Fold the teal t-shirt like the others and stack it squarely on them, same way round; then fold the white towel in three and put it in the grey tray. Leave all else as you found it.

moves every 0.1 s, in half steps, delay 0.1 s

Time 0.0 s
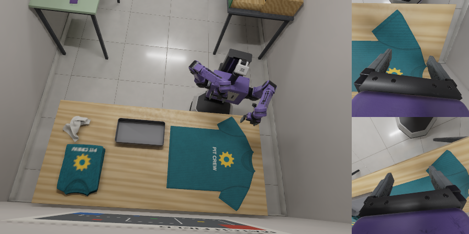C568 R612872439500600500597500478094e570856501 L672878395500600500597500477094e714853462

hold
R500498500 L500498500
R500490500e500490500 L500490500e500490500
R500480500e500480500 L500480500e500480500
R500466500e500466500 L500466500e500466500
R501454502e500454500 L500454500e500454500
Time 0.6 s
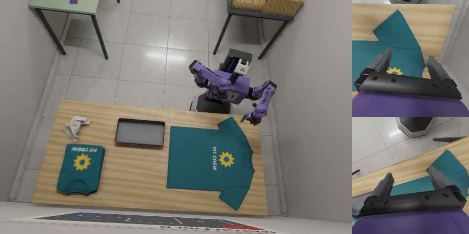C568 R612870439500600500597500478094e570855501 L672877395500600500597500477094e714852462

R500442500e503444500 L500442500e499446498
R500432500e508438501 L500432500e498442497
R500430500e508438501 L500430500e498442497
R500434500e506440501 L500434500e499442498
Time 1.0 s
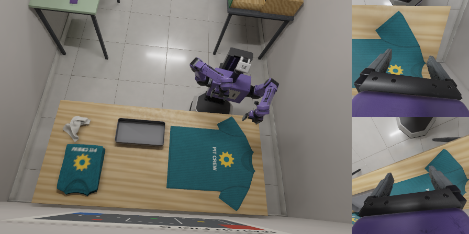C568 R612861439500600500597500478094e571847501 L672868395500600500597500478094e714845462

R500440500e501442502 L500440500e500442500
R500442500e500442500 L500442500e500442500
R500440500e501442502 L500442500e498442501
R500442500e500442500 L500442500e500442500
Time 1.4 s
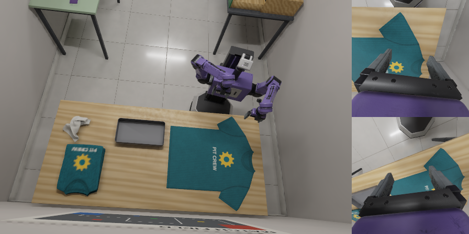C568 R612852439500600500597500478094e571838501 L672858395500600500597500477094e713836461

R501440502e501442502 L500440500e500442500
R500444500e498442501 L500442500e501442502
R500442500e500442500 L500440500e500442500
R500444500e500442500 L500442500e501442502
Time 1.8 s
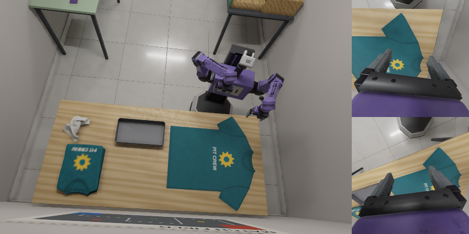C568 R612843439500600500597500478094e572829501 L672849395500600500597500477094e713827461

R500440500e500442500 L500440500e500442500
R500442500e497442500 L500444500e501440502
R500442500e497442500 L500442500e501440502
R500442500e497442500 L501442502e501440502
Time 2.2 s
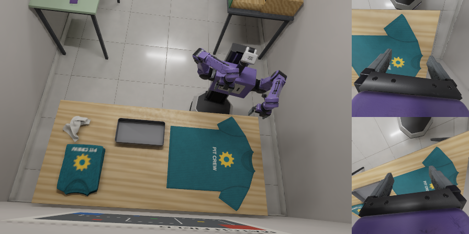C568 R612834439500600500597500478094e572820501 L672840395500600500597500477094e713818461

R500442500e500442500 L500442500e501442502
R500440500e501442502 L500440500e500442500
R501440502e501440502 L500440500e500442500
R501442502e500440500 L500442500e500440500
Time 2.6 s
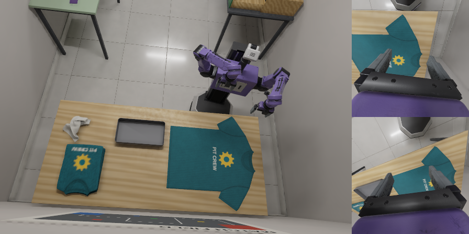C568 R612826439500600500597500478094e571811501 L672832395500600500597500478094e713809461

R500440500e500440500 L500440500e500440500
R500440500e500440500 L500440500e500440500
R500444500e497442500 L500444500e501440502
R500452500e490446497 L500452500e504440505
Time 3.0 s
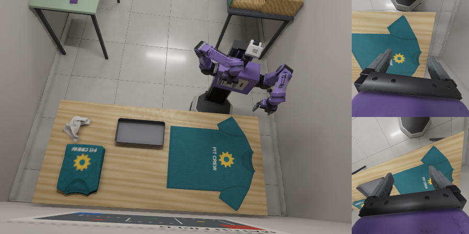C568 R612815439500600500597500478094e571802501 L672822395500600500597500477094e713800461

R500464500e489456498 L500464500e505448504
R500476500e492470499 L500476500e505466504
hold
hold
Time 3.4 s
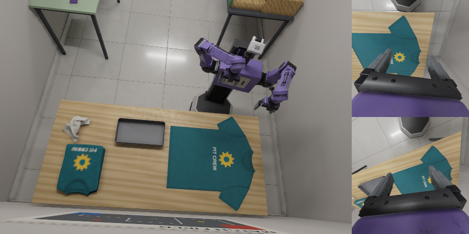C568 R612810440500600500597500478094e570794501 L672816395500600500597500478094e714791462

hold
hold
B501500498
B502500492
B504500482
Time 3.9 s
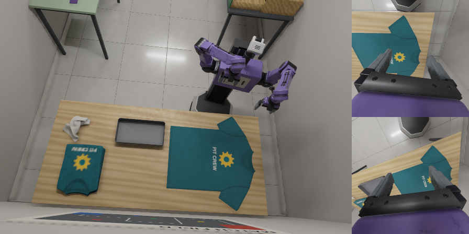C568 R612810439500600500597500478094e570794501 L672816395500600500597500477094e714791462

B507500471
R496500501 B509500461
B511499452
L497500500 B513499443
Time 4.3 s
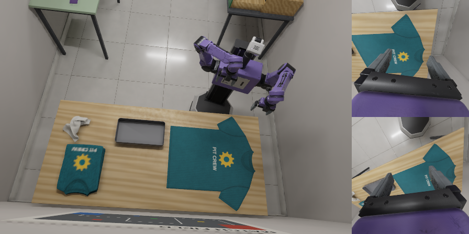C568 R607809441500600500596500471094e569793505 L663816393500600500596500471094e710791456

L497498502 B516499436
B517499430
B518499424
L497500500 B520499419
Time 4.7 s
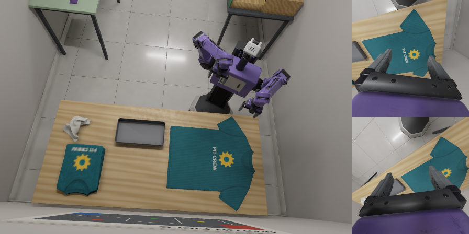C568 R593809446500600500589500455094e567794516 L641816389500600500589500455094e697791443

B521498415
B521498412
R498500501 B521498411
B521498412
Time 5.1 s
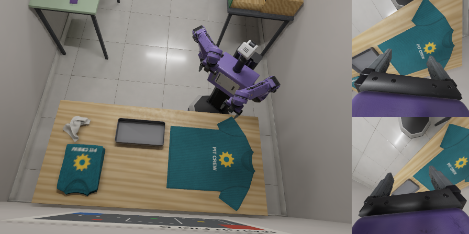C568 R578809454500600500578500438094e567794530 L613816389500600500578500438094e676791429

B521498412
B521498414
B520498418
B519498423
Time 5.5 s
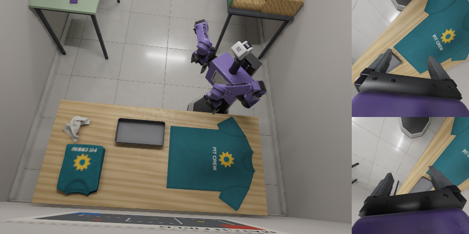C568 R562809471500600500558500419094e571794545 L577816398500600500558500419094e652791420

B517499429
B516499435
B514499442
B512499449
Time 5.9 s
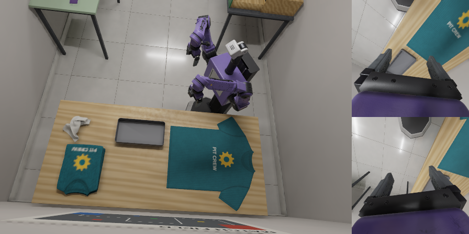C568 R552810485500600500541500409094e576794556 L553816411500600500541500409094e631791417

L502500499 B510499459
R502498499 B508499468
B505500478
L503498498 B502500488
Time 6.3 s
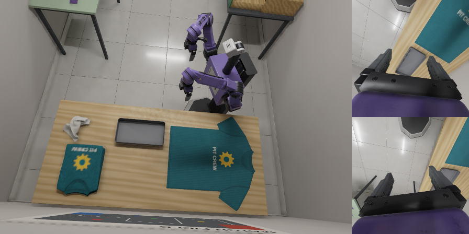C568 R548810495500600500529500404094e581794562 L540816421500600500529500404094e618791418

R502500496 L505498496 B501500498
B502500508
R500500497 B504500517
B506500527
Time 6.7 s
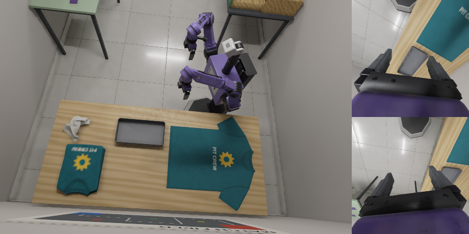C568 R548809496500600500528500404094e581793562 L539816422500600500528500404094e617791417

L498502497 B508500536
B510500544
B512500552
R500500497 L502500499 B514500559
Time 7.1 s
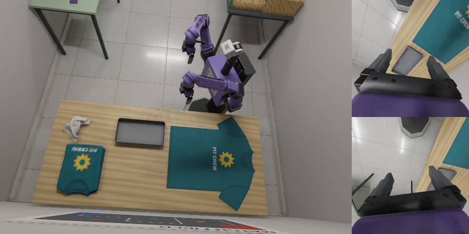C568 R545809487500600500536500407094e572793556 L542816412500600500536500407094e621791415

B516501567
L500500497 B518501573
B519501578
B519501582
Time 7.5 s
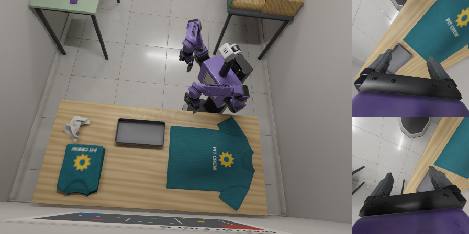C568 R541809468500600500552500415094e555793541 L551816394500600500552500415094e628791411

B520501587
B521502590
L503500500 B522502592
R500500497 B522502593
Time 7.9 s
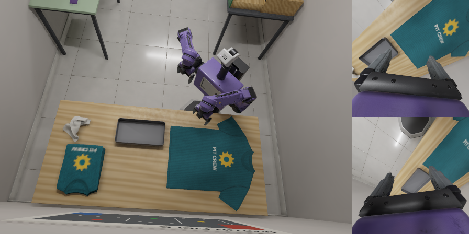C568 R541809444500600500570500429094e538793518 L568816374500600500570500429094e639791408

B522502593
B521502592
L503498500 B521502590
B521502587
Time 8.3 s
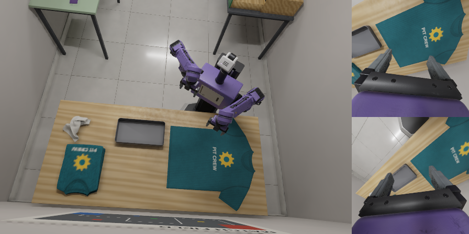C568 R547810417500600500586500449094e526793489 L591816357500600500586500448094e651790408

B520502584
B519502579
B517501573
B516501566
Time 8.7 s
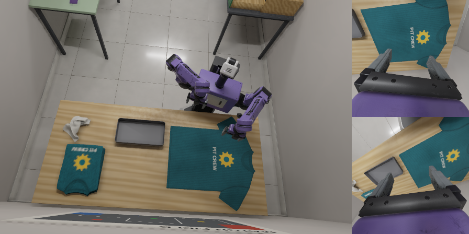C568 R559810395500600500595500470094e522793460 L615816347500600500595500470094e662790410

B514501560
L497500502 B513501553
R498500501 B511501545
B509501536
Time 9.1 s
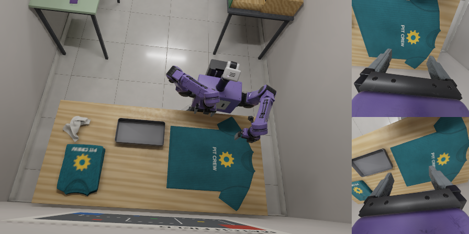C568 R570809381500600500599500487094e523793439 L635816343500600500599500486094e670790413

B507501528
R498498504 B505500519
L498498501 B502500510
L497498500
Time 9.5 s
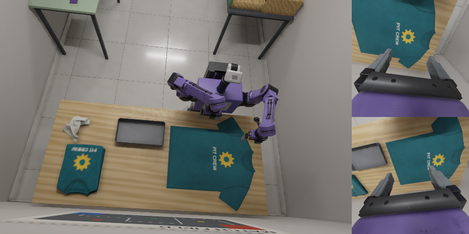C568 R577809375500600500600500495094e525793428 L644816342500600500600500495094e673791415

R497500502
hold
hold
hold
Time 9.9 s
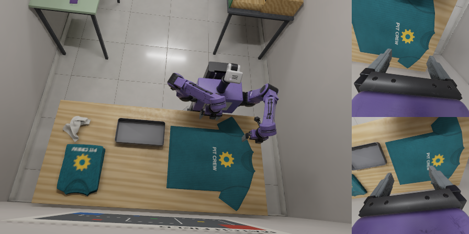C568 R577809375500600500600500496094e525793428 L644816342500600500600500495094e673791415

hold
hold
R493506500500496500462 L505504504500504500462
R482514499500490500500 L513512508500510500500
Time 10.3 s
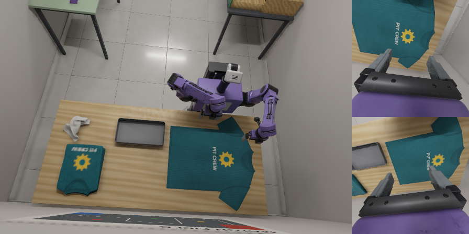C568 R577809375500600500600500496094e525793428 L644816342500600500600500495094e673791415

R468528496500482500500 L525522514500518500500e547498513
R455538496500474500500 L534532520500526500500e575502512
R444552494500466500500 L542540524500534500500e602510507
R436560494500460500500 L547550527500540500500e614518506
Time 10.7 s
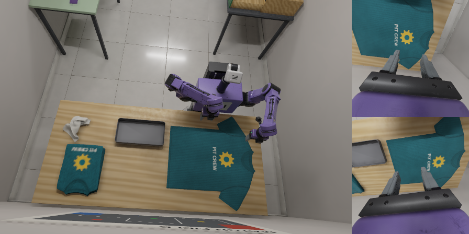C568 R573813375500600500600500503056e520796427 L647818344500600500599500488056e678790417

R434568494500458500500 L550558528500544500500e615526505
R434572494500456500500 L550562528500546500500e616538499
R435576496500456500500 L548566529500546500500e617550491
R438578496500456500500 L548568529500546500500e617564481
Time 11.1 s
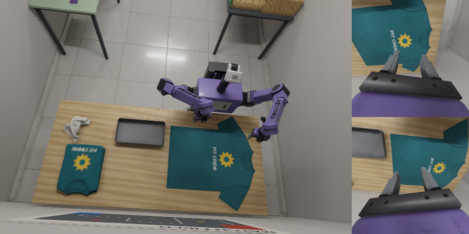C568 R563823374500600500597500524056e507804424 L655827348500600500594500467056e696794418

R440580496501456502500 L547572527500546500500e616576475
R442582495501456502500 L546574526500544500500e608586471
R445584496501456502500 L545576524500544500500e599594470
R446586497500456500500 L542578524500544500500e589598472
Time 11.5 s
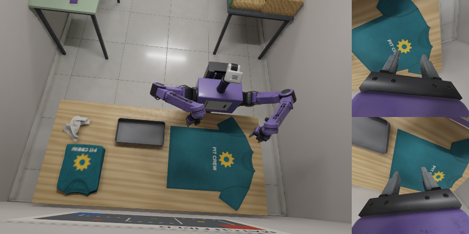C568 R554835373500600500588500547056e496816422 L662838352500600500583500444056e714804414

R450590499500456500500 L542582524500544500500e577592483
R453590500500456500500 L539584523500544500500e565584494
R456592500500456500500 L539586523502544499500e557578503
R458592501500456500500 L537586523502546499500
